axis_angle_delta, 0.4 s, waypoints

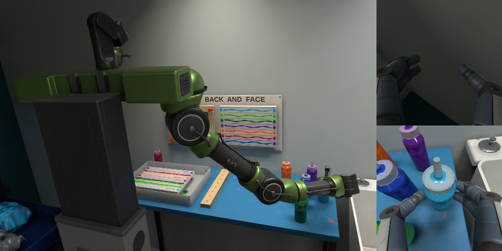R 613 -633 70, 81 0 -59, 0 -100 0, 43, tips 0 -29 145, 12 30 146, -12 31 146. L 758 463 775, 80 29 53, 50 18 -85, 65, tips 0 41 145, 12 -41 146, -12 -41 146. Base. Camera -678 -573 805, 87 39 -30, 38 -92 -10

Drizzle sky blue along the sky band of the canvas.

right position: 0.1 0.0 6.7; gripper: 2.8; thumb: 0.0 0.8 -0.2; index: 0.0 -0.7 -0.1; middle: 0.0 -0.8 -0.1
left position: 0.0 0.0 0.0; rotation: -0.82 0.56 0.11 0.6; gripper: 6.6; thumb: 0.0 0.0 0.0; index: 0.0 0.0 0.0; middle: 0.0 -0.1 0.0
base: 0.0 0.0 0.0
